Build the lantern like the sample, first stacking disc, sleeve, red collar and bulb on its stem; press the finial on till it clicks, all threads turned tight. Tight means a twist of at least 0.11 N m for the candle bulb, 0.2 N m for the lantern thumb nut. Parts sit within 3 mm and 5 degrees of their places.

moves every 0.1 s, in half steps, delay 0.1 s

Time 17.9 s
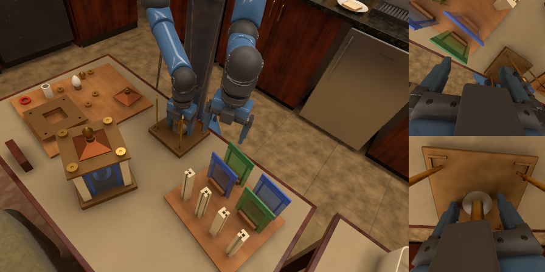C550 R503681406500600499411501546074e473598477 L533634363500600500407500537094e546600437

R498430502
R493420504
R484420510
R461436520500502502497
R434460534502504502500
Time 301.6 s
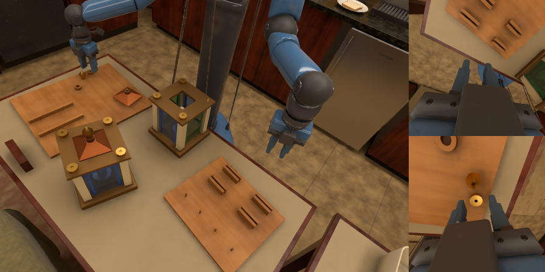C550 R402682479500600499409500542045e472596507 L571638353500600500407500538028e573590432

R502518498502500500500
R502520498
R502518498
R502512500
hold
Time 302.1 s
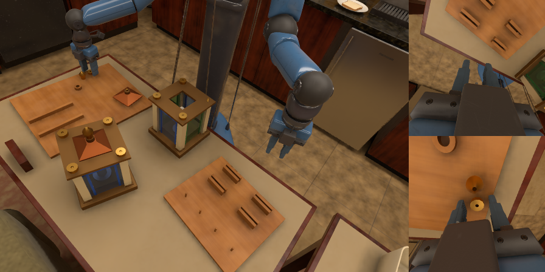C550 R402687479500600500409500542045e470596506 L571638353500600500407500538028e573590432

hold
R500498500500500500460
R500500500500500500460
R500500500500500500460
R500500500500500500460
hold
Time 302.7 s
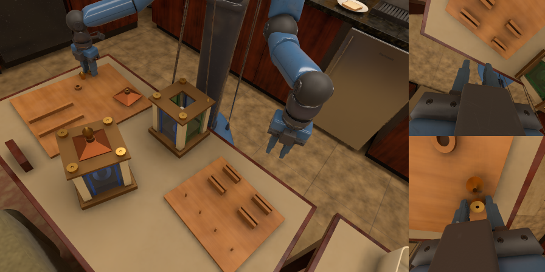C550 R402687479500600500409500542024e470596506 L571638353500600500407500538028e573590432

hold
hold
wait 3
R500480500
R500456500500498500500
R505436495500494500500
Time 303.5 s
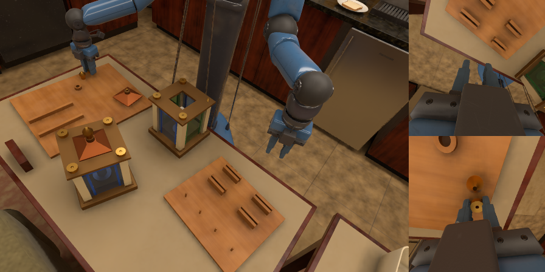C550 R402682479500600500409500542023e472596507 L571638353500600500407500538028e573590432

R510422490500490500500
R514418480500484500500
R518420473500478498500
R528426461500468498500
R535432447500456498500
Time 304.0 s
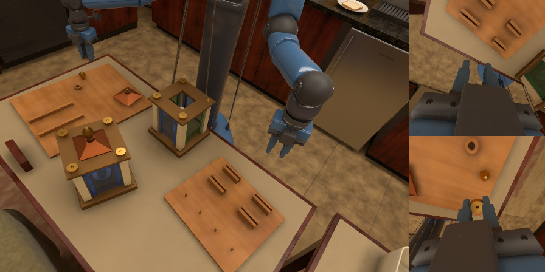C550 R407661472500600500403500524023e477596509 L571638353500600500407500538028e573590432

R546440432500444500500
R556450422500434500500
R562464414500428498500
R565474407500424498500
R567480407500422498500
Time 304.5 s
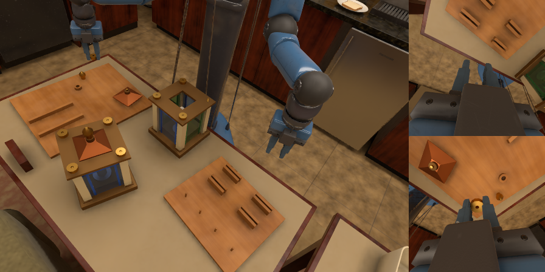C550 R422648451499600501407500463023e476596509 L571638353500600500407500538028e573590432

R567484409500422498500
R573484414498420498500
R578482419498418498500
R585482425500418500500
R591482430500416500500
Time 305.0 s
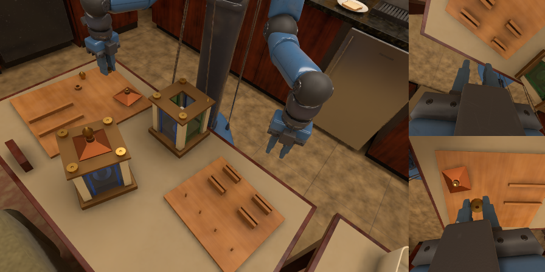C550 R442644428499600501458500409023e472596502 L571638353500600500407500538028e573590432

R594482437500414498500
R600480444500414498500
R604482454500416498500
R606482461500418498500
R608482471500418498500
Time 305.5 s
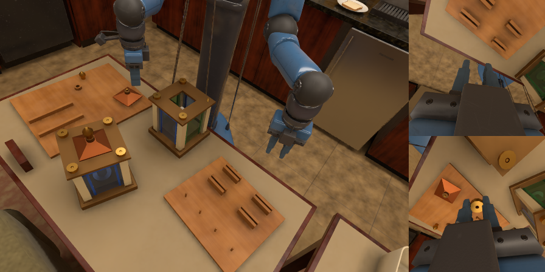C550 R469639414499600500535500406023e473595493 L571638353500600500407500538028e573590432

R612482477500420498500
R613482482500420498500
R614482486500422498500
R614484488500424498500
R612484489500424500500
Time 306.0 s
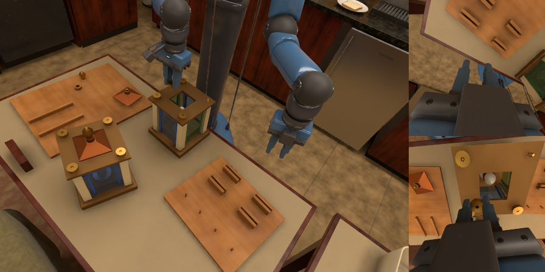C550 R500634410500600500590500455023e480593485 L571638353500600500407500538028e573590432

R606484488500426500500
R598490490500434498500
R576510493500448498500
R552530494500464498500
R526538496500482498500
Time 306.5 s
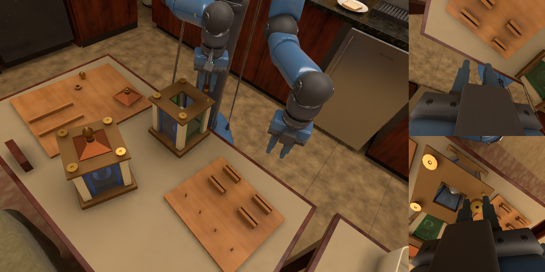C550 R523635407500600500600500509023e488590478 L571638353500600500407500538028e573590432

R510534500500494498500
R502520500500498500500
R498508500
R500500500
hold
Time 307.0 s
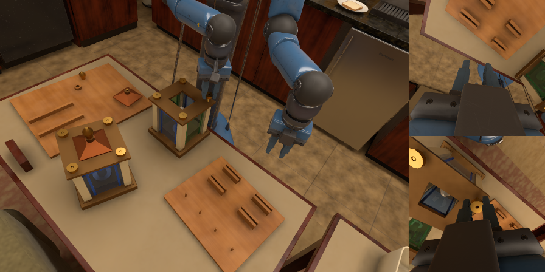C550 R524640407500600500599500512023e489590478 L571638353500600500407500538028e573590432

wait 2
R498500500
R498504500
R500508500502500500500
R500510500
R500508500
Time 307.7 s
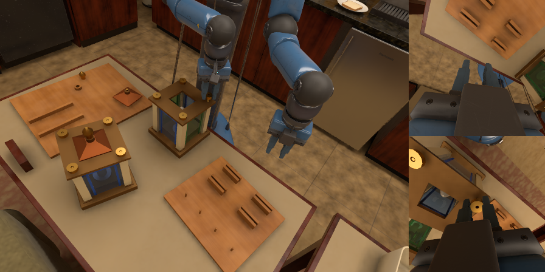C550 R524641407500600501599500512023e489590478 L571638353500600500407500538028e573590432

R500510500
R500510502
R500510502
hold
R500502500
